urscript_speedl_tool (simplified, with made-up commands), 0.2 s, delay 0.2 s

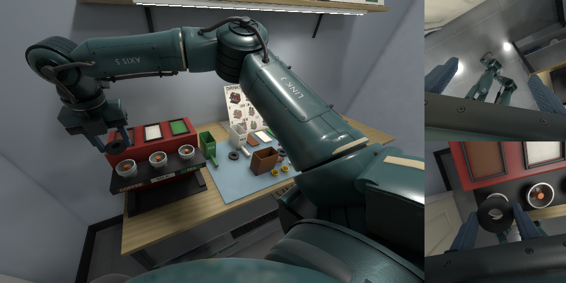R -265 249 305, -7 98 17, 92 0 39, 53. L -505 179 -52, 1 100 1, 27 -1 96, 110. Base. Head -34 38. Camera 529, 0 62 79, 100 0 0

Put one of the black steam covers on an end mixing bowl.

right: speedl(in_tool([-0.017, 0.003, 0.082, 0.00, 0.00, 0.00]), a=5)
right: rq_move(155)
left: speedl(in_tool([0.000, 0.000, 0.000, 0.00, 0.00, 0.00]), a=5)
left: rq_move(0)
set_base([0.000, 0.000, 0.00])
set_head([0.00, 0.00])
